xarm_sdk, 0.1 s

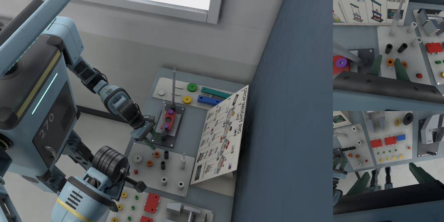R 387 -192 312, 0 0 -100, 0 -100 0, 110. L 420 122 79, 63 -23 -74, -35 -94 0, 35. Base. Camera 593 -460 1182, -12 57 -81, 98 22 1
right.set_servo_cartesian([387.1, -191.7, 312.2, 180.0, 0.0, -0.1])
right.set_gripper_position(850)
left.set_servo_cartesian([419.7, 122.2, 79.5, -179.9, -42.0, -20.6])
left.set_gripper_position(274)
base.move(0.0, 0.0, 0.0)

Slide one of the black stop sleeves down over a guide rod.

right.set_servo_cartesian([387.3, -191.5, 311.9, 180.0, 0.0, -0.1])
left.set_servo_cartesian([458.1, 107.4, 78.8, -180.1, -42.1, -20.2])
